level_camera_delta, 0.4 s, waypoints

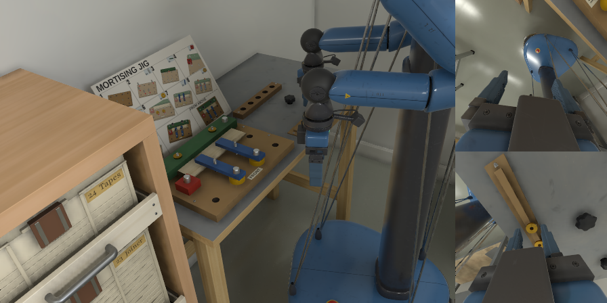R 205 752 1274, 0 100 0, -60 0 80, 40. L 146 672 836, 0 100 0, 23 0 97, 94. Base. Camera 1596, -6 58 81, 99 11 0

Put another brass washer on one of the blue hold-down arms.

R501518501500499500500 L500500500 B500500500
